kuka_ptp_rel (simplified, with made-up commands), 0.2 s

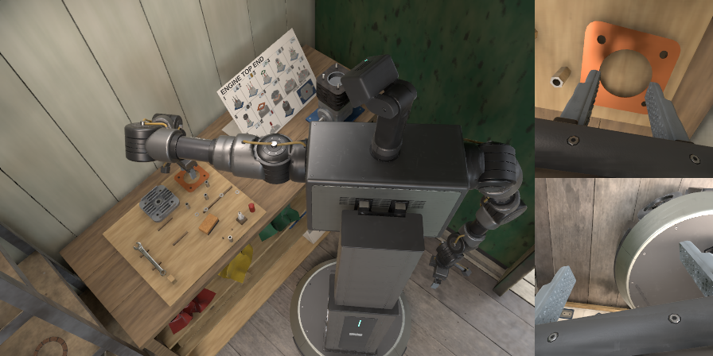R joints 17 28 -123 57 0 -25 -136, 106 -322 537, 0 0 -100, -97 26 0, 110. L joints 88 85 -129 90 -48 0 57, 298 653 914, 0 0 -100, 61 79 0, 48. Torso joints 891. Base. Camera -556 127 2332, 51 13 -85, 11 -99 -9

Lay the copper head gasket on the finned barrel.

R: PTP_REL {A1 0.04, A2 0.10, A3 -0.03, A4 0.25, A5 0.06, A6 -0.17, A7 -0.03}
L: PTP_REL {A1 -5.49, A2 -0.14, A3 4.98, A4 -0.50, A5 0.94, A6 -0.21, A7 -0.33}
L: GRIP(88.3)
